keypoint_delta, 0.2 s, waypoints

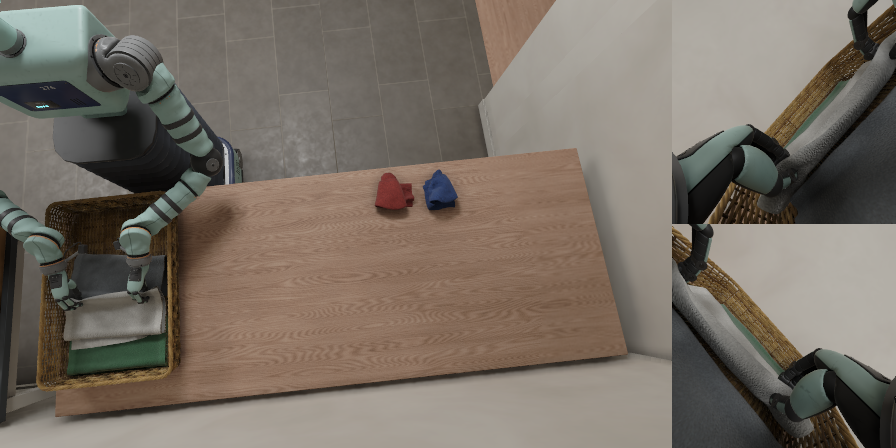R -796 1121 -12, 8 89 -44, 15 -45 -88, 4, tips 14 34 103, 18 50 105, 4 51 105. L -596 1122 6, -2 89 -45, 3 45 89, 1, tips 14 -35 102, 18 -49 105, 3 -48 104. Base. Camera 1186, -1 98 20, 100 1 0

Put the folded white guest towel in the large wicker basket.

R501504506499499500497503507t501510497i499490496m500496498 L499503505500500500501505508t500490496i499510496m500501499 B500500500
